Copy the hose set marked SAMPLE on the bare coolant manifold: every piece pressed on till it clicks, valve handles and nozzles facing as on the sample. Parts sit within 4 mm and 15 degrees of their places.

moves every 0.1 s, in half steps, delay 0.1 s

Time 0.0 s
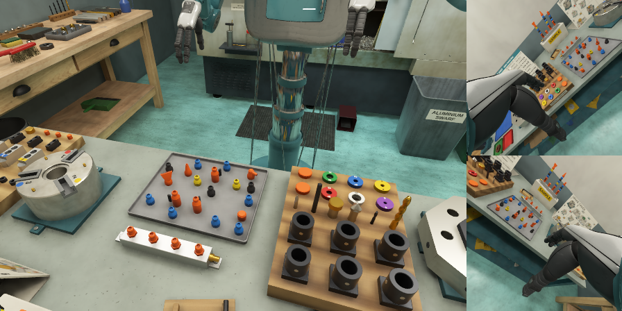C540 R466577460500600500466500406096t515488623i521606624m504606625e470571541 L569560420500600500534500594096t515512623i521394624m504394625e647536449

hold
B503500500
B511501501
B522503503
B533504504
B542505505
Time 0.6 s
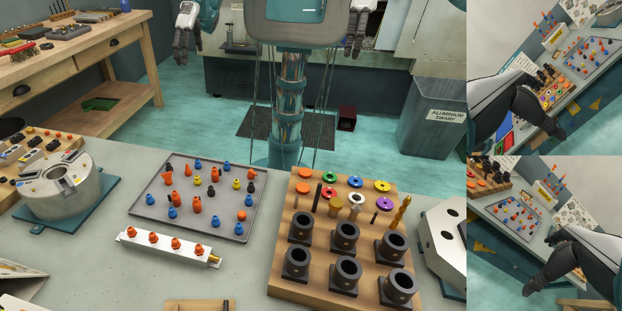C540 R465577453500600500466500406096t515488623i521606624m504606625e469571536 L568560415500600500534500594096t515512623i521394624m504394625e646536444

B549506506
B555507507
B560507508
B563508508
B564508508
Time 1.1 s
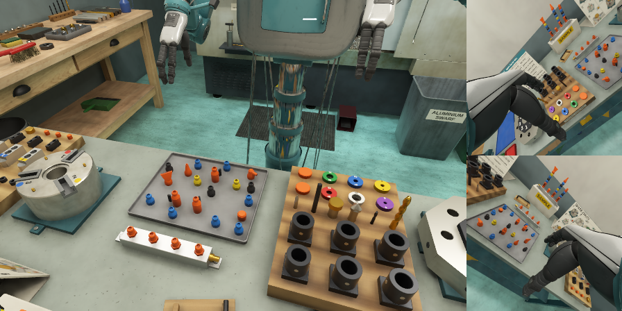C540 R461577420500600500469500405096t515488623i521606624m504606625e463571506 L565560385500600500531500595096t515512623i521394624m504394625e642536418

B563508508
B560507507
B555506507
B548506506
B540505505
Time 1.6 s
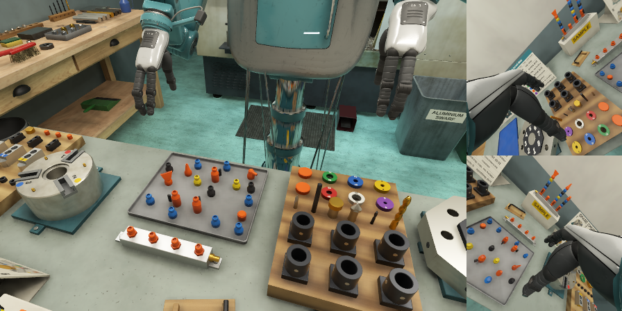C540 R456577384500600500471500404096t515488623i521606624m504606625e456571469 L561560351500600500528500596096t515512623i521394624m504394625e638536387

B532504504
B522503503
B511501501
hold
hold
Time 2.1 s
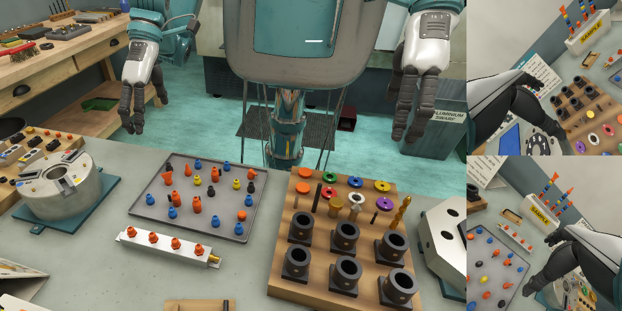C540 R455577370500600500472500404096t515488623i521606624m504606625e453571452 L560560338500600500528500596096t515512623i521394624m504394625e636536372

hold
hold
hold
hold
hold
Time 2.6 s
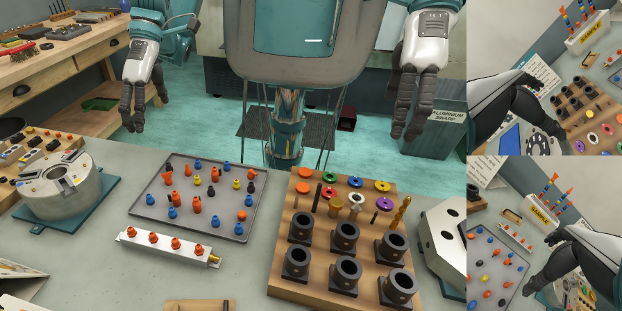C540 R455577371500600500472500404096t515488623i521606624m504606625e453571452 L560560339500600500528500596096t515512623i521394624m504394625e636536373

hold
hold
R500502500 L500502500
R500510500e498510501 L500510500e495524503
R500526500e496526500 L500526500e487552506
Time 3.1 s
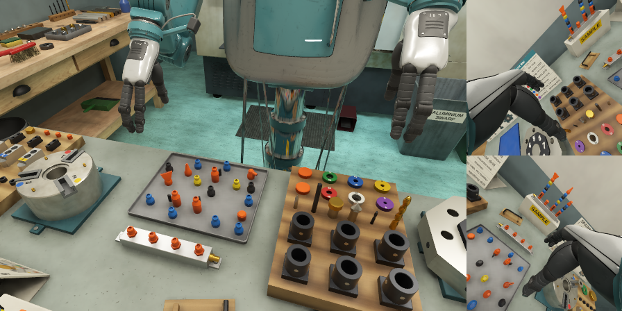C540 R455577371500600500472500404096t515488623i521606624m504606625e453571452 L560560339500600500527500596096t515512623i521394624m504394625e636536373

R500544500e494538501 L499542498e486572507
R499552498e495544504 L499552498e486576509
R500552500e495544504 L500554500e487576510
R501546502e495542503 L501548502e486572509
R501536502e493540494 L500534500e484564503
